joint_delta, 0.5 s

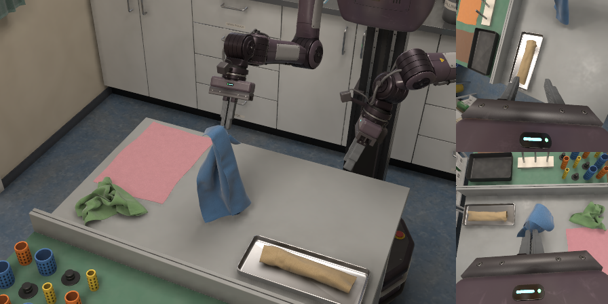R joints 19 -6 13 103 -2 -88 -17, 614 -275 1150, 54 5 -84, 8 -100 0, 3. L joints 64 32 -66 88 -67 -29 48, 602 60 1126, 40 -27 -88, -91 -21 -35, 52. Torso joints 945. Base. Camera 1772 272 2069, -71 -33 -62, -41 91 -1

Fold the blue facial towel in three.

R498479463548492457500502 L431557585577541598572491
